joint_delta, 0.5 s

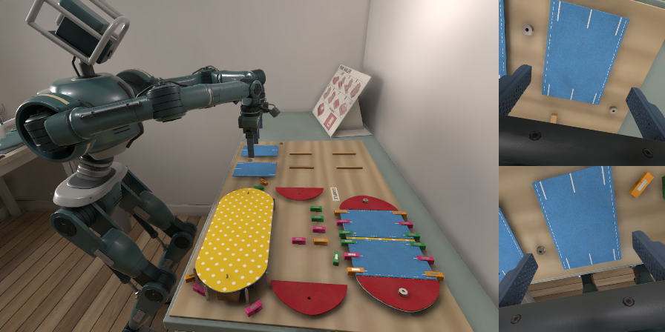R joints 100 -7 -103 52 -73 85 -122, 527 74 102, 0 1 -100, 0 -100 -1, 110. L joints 91 44 -86 85 -90 94 41, 527 246 103, 0 0 -100, 0 100 0, 110. Torso joints 327. Base. Camera 662 -832 494, -15 88 -45, 99 14 -7

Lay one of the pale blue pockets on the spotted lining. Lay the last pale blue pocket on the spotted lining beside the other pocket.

R441522459529482409503500 L425507489490478414485500
